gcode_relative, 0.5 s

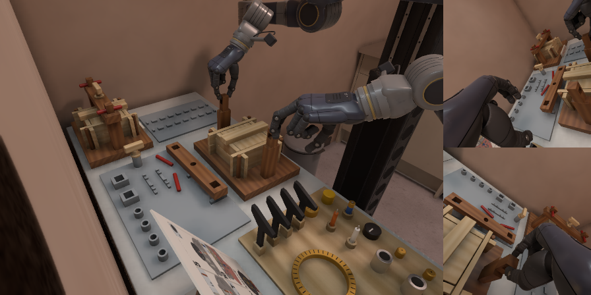R 398 -244 185, 4 1 -100, 100 -3 4, 10, tips 17 28 125, 17 61 126, 7 45 63, -10 43 56, -22 41 51. L 442 93 234, 24 -29 -92, -64 67 -38, 58, tips 15 -10 125, 23 -83 126, 6 -83 126, -10 -40 66, -21 -39 60. Base. Camera 808 403 549, -43 -68 -59, -85 53 0

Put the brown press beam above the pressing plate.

T1 G91 G1 X11.1 Y-20.6 Z27.6 A0.3 B-2.0 C11.3 S20.9
T1 M100 (thumb) -2.2 -6.3 -0.1
T1 M100 (index) -1.6 10.9 -0.4
T1 M100 (middle) 0.0 -1.8 8.5
T1 M100 (ring) 0.2 -2.8 5.5
T1 M100 (little) 0.4 -1.8 4.8
T2 G91 G1 X43.2 Y-96.7 Z-52.3 A5.4 B5.5 C17.0 S58.0
